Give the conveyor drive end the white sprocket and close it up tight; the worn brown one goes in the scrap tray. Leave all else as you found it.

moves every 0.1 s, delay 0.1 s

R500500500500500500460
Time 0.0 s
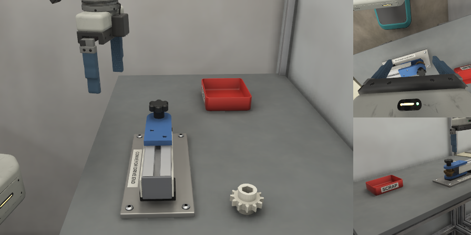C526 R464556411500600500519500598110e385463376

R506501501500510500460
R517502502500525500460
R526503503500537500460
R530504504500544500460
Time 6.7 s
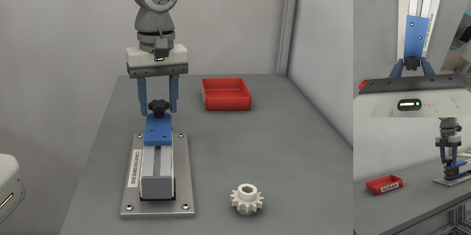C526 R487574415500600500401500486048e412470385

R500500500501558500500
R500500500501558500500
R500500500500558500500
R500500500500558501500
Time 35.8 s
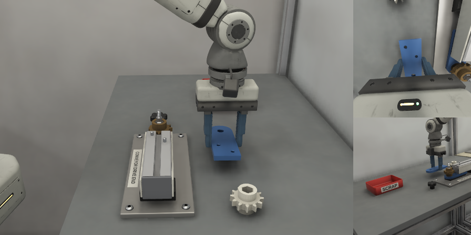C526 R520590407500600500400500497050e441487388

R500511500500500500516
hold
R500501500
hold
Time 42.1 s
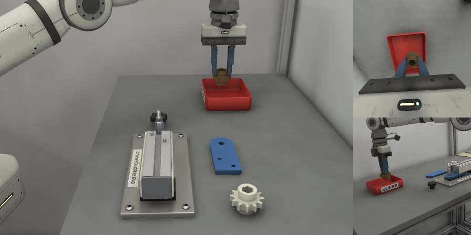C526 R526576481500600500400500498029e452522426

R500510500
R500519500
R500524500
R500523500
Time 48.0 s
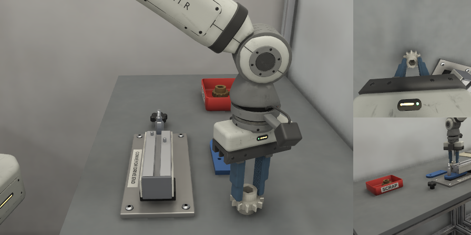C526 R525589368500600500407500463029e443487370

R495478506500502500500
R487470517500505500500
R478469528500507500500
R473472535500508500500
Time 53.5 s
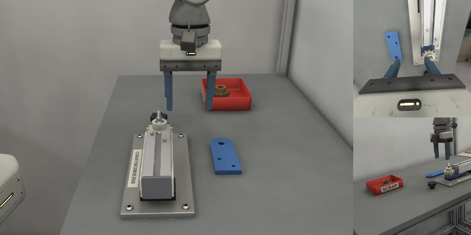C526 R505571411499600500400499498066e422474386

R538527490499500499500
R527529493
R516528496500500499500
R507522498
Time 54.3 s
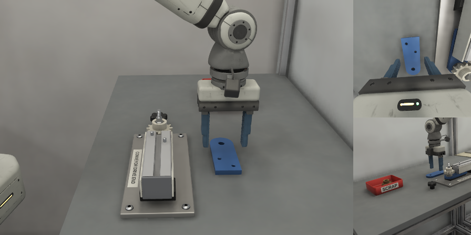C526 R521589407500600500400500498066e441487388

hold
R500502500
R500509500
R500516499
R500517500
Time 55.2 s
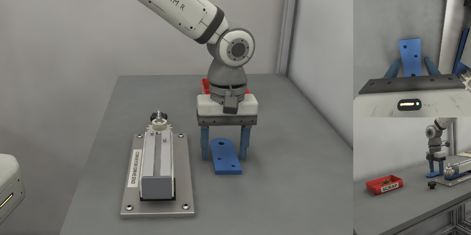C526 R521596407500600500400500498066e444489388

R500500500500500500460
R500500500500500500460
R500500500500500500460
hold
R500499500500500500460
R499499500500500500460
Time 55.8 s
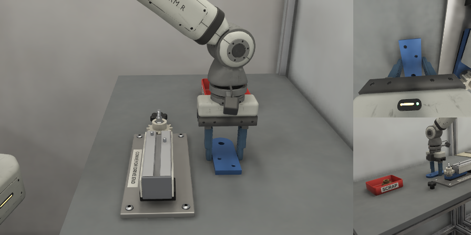C526 R521596407500600500400500498050e444489388

R500499500500500500490
R500499500500500500490
R500500500500500500490
hold
hold
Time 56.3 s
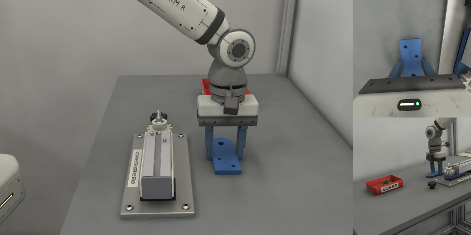C526 R521596407500600500400500498050e444489388

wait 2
R500490500
R499478500
R494465500
R489458499
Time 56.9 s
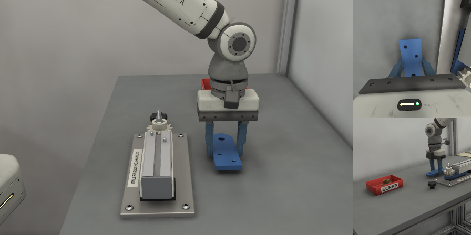C526 R521592407500600500400500498050e442488388

R480458498
R472462497
R464469497
R459477497
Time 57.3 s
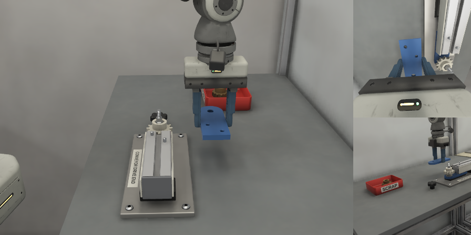C526 R510573406500600500400500498050e426476385

R458484497
R460489496
R467495497
R475501498
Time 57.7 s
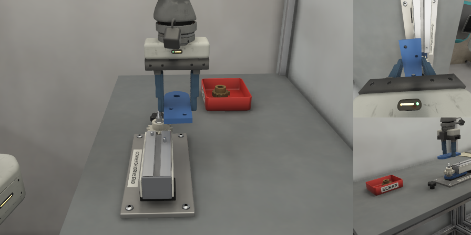C526 R495567404500600500400500498050e414470382

R486507499
R495509499
hold
R500502500
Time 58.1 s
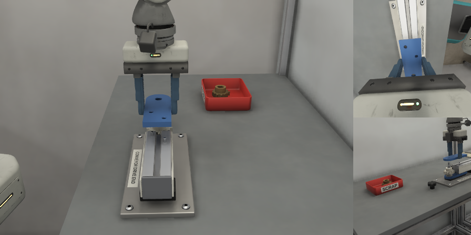C526 R488569404500600500400500498050e409468381

hold
hold
R500506500
R500513499
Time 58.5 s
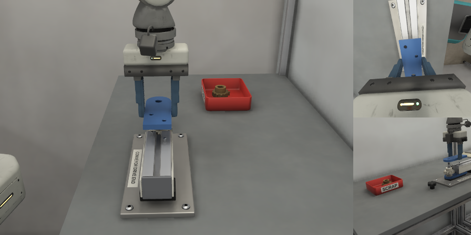C526 R488570404500600500400500498050e409468381

R500514499
R500511500
R499508500
R500506500
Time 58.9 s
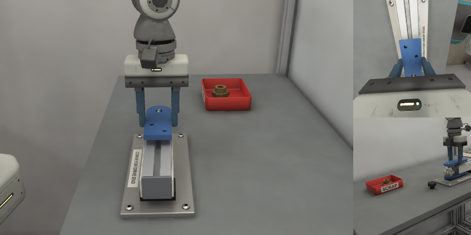C526 R488576403500600500400500498050e412469382

R500505500
R500504500
R500502500
hold
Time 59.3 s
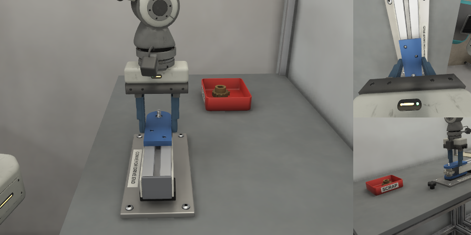C526 R488578403500600500400500498050e413470382

hold
R500501500500500500516
hold
hold
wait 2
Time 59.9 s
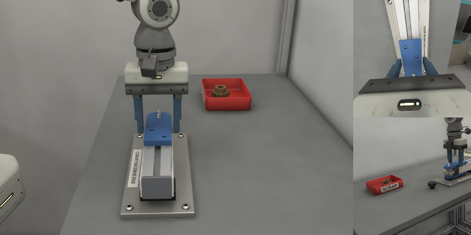C526 R488579403500600500400500498062e413470382

hold
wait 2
R500490500
R500482501500499500500
R499481509500494500500
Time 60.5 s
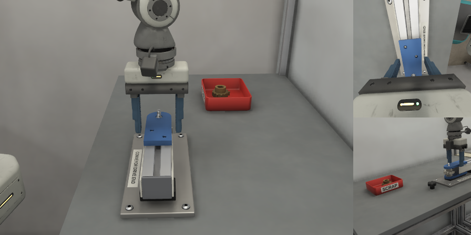C526 R488577404500600500400500498066e413469382

R499487519500488500490
R499494533500481500500
R499500545500476500500
R499505551500474500500
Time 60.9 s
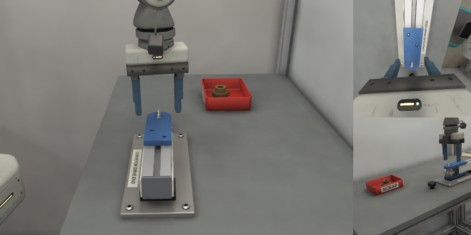C526 R487571412500600500402500480061e411469384

R498508551500473500500
R498512549501473500500
R499516545501474500500
R499521533501479500500
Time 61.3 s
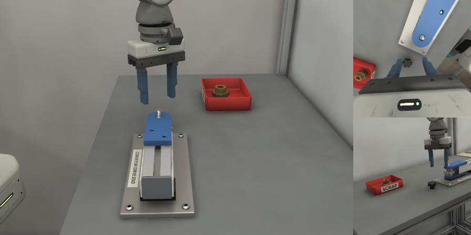C526 R486575434500600500418500443056e415472393

R499523521501484500500
R499520509500491500500
R500515502500497500500
R500508500
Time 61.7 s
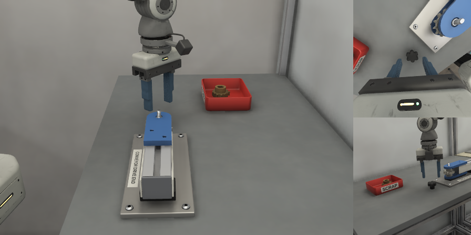C526 R486584444500600500434500425056e420476400

hold
hold
hold
R500506499
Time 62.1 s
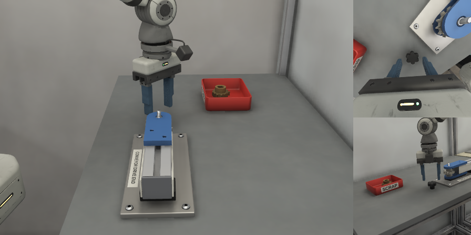C526 R486586444500600500434500425056e421477401

R499513499
R499517500
R500516500
R500513500
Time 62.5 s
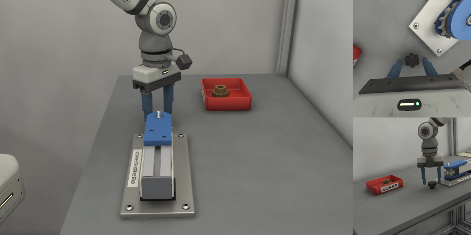C526 R486591444500600500434500425056e423478402

R500509500
hold
hold
R500500500500500500460
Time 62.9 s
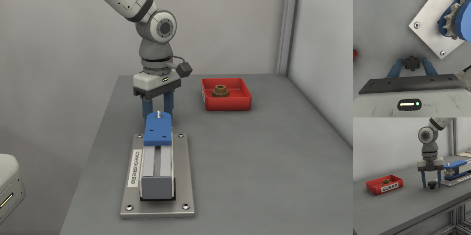C526 R486595444500600500434500425056e425480403

R500500500500500500460
R500500500500500500460
R499499499500500500460
R499500500500500500461
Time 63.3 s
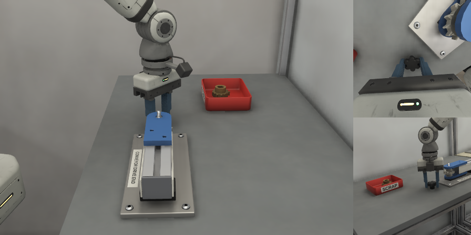C526 R485595444500600500434500425037e424480403

R500500500
hold
hold
R500488500500496500500
R500474498500490500500
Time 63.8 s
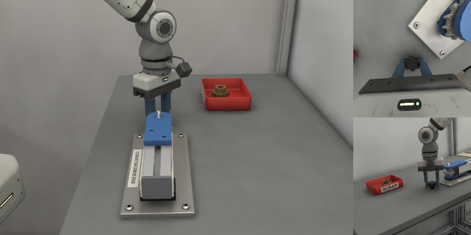C526 R485594444500600500435500424037e424480403

R500460493500482500500
R501454486500475500500
R502456474500472500500
R502463463500471500500
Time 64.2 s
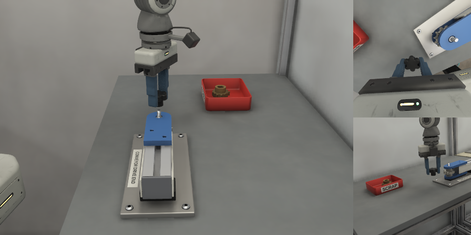C526 R486577439500600500461500408037e418474397

R502474457500472500500
R502483456499474500500
R501491462499479500500
R501496471499484500500
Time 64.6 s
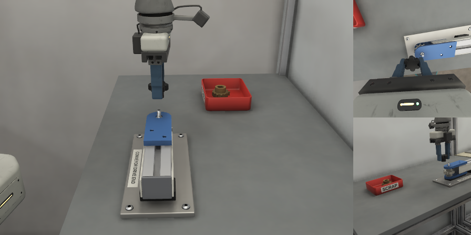C526 R487567421500600500500500400037e411469387

R501503484500490500500
R500507493500496500500
R500506498
hold
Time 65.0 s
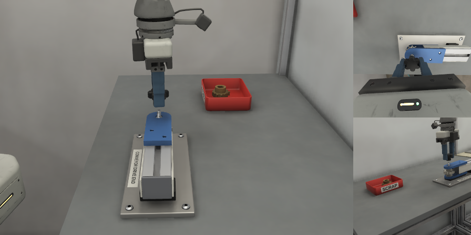C526 R487568415500600500512500401037e410469384

hold
hold
R500504501500499500500
R500508501
R500510500
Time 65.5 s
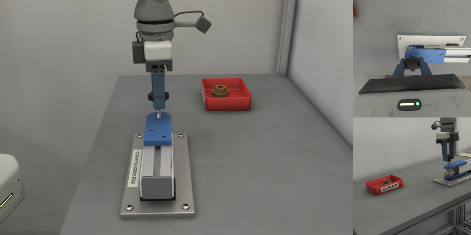C526 R487570415500600500513500401037e410469385

R500509500
R500506500
R500504500
R500502500
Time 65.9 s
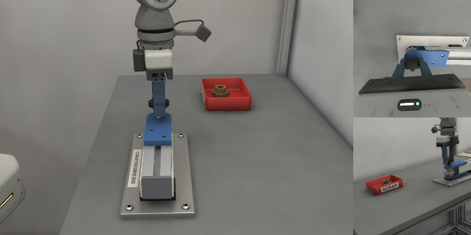C526 R487573415500600500513500401037e412469385

hold
hold
R500501500500525500500
R500500501500550500500
R500500501500559500500
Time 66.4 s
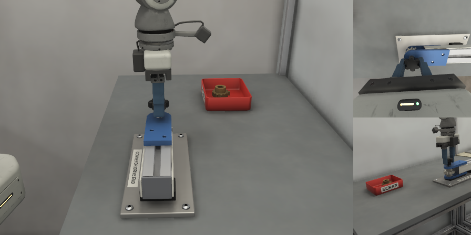C526 R487573415500600500499500400037e412470385

R500500500500559500500
R500500500500559500500
R500500500500559500500
R500500500500559500500
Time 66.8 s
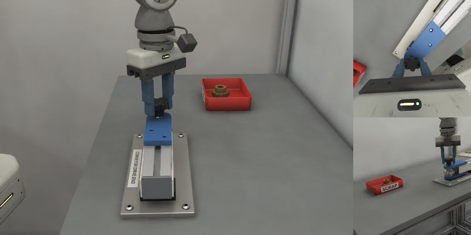C526 R487573415500600500422500438037e412470385

R500500500500559500500
R500500500500559500500
R500500500501559500500
R500500500501559500500
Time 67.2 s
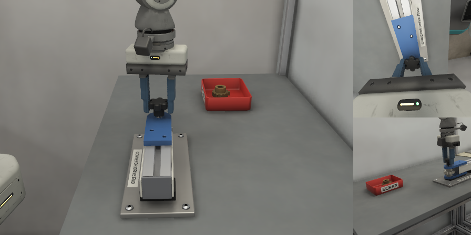C526 R488573415500600500405500532037e412470385

R500500500500559500500
R500500500501559500500
R500500500501559500500
R500500500501560500500
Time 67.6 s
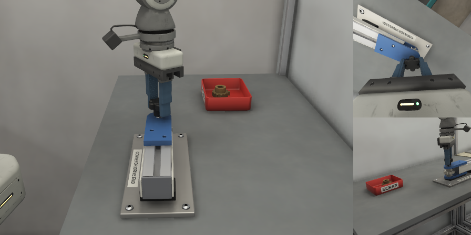C526 R488573415500600500455500589037e412470385

R500500500501560500500
R500500500501559500500
R500500500501559500500
R500500500501559500500
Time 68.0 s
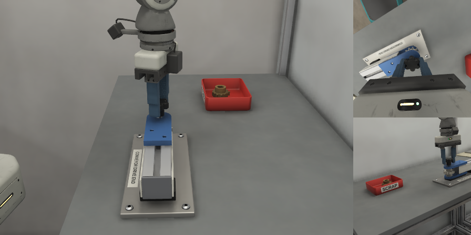C526 R488573415500600500552500586037e412470385

R500500500501559500500
R500500500501559500500
R500500500501559500500
R500500500501559500500
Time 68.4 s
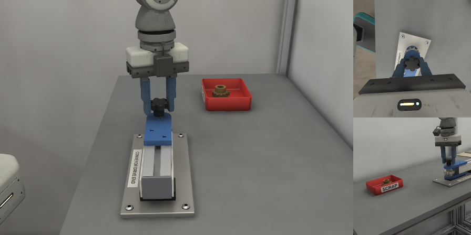C526 R488573415500600500597500525037e412470385

R500500500501559500500
R500500500501560500500
R500501500500556500511
R500500500500535500500
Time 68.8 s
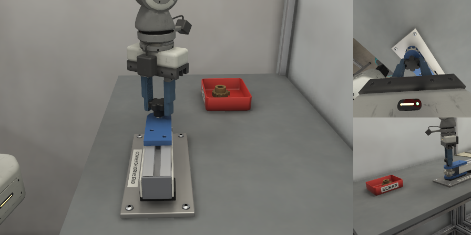C526 R487573415500600500580500440037e412470385

hold
hold
hold
R500500501500500500500
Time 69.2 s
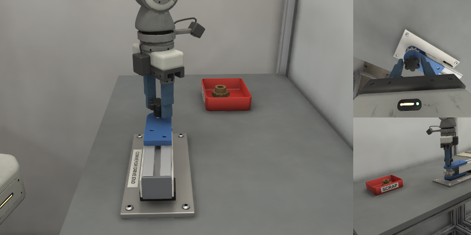C526 R487574415500600500558500418048e412470385

hold
R500500500
hold
R500500500500496500500
R500500500500476500500
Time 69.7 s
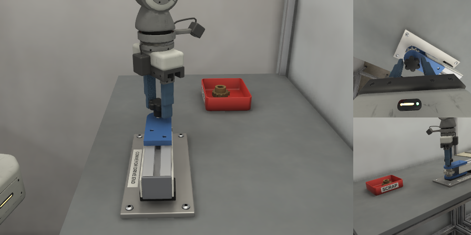C526 R487574415500600500558500418048e412470385

R500500500500454500500
R500500500500444499500
R500500500500442499500
R500499500500442500500
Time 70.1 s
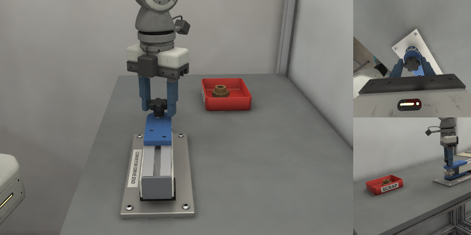C526 R488574415500600500593500463048e412470385

R500499500499442500500
R500500500499442500500
R499500500500441500500
R500500500500442500500
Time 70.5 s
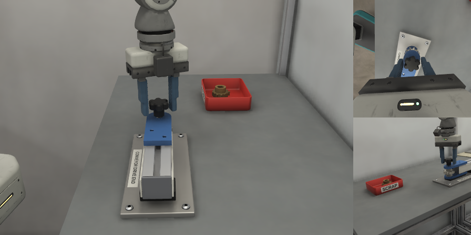C526 R488574415500600500588500548048e412470386

R500500500500442500500
R500500500500442500500
R500500500499442500500
R500499500499442500500
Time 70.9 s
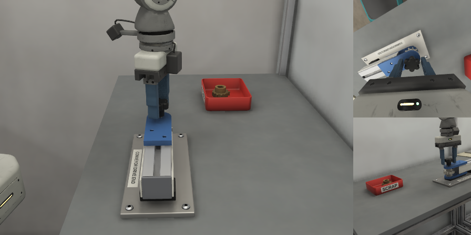C526 R488574415500600500519500598048e412470385

R500500500500442500500
R500500499500442500500
R500500500499442500500
R500500500499442500500
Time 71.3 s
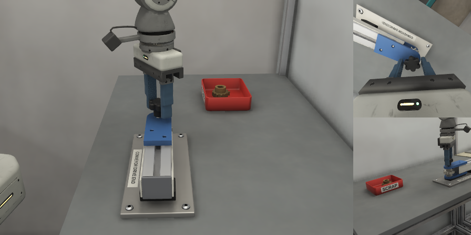C526 R488574415500600500437500578048e412470385

R500500500500442500500
R500500500500442500500
R500499500500442500500
R500499500500441500500
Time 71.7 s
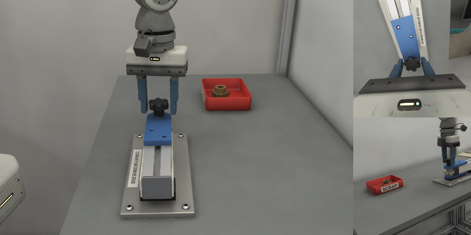C526 R488574415500600500400500501048e412470385

R500500500500441500500
R500500500500442500500
R500500500500446500460
R500500500500466499460
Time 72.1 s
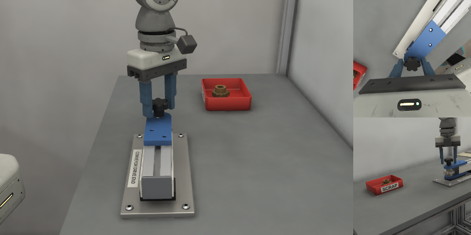C526 R488574415500600500435500424048e413470385

R499500500500488499460
R499499500500499500460
R500499500500501500462
hold
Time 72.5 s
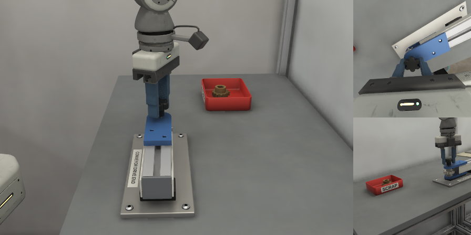C526 R488574415500600500461500408037e412470385

R500499500500504500500
R500499500500524500500
R500500500500546500500
R500500500500556500500
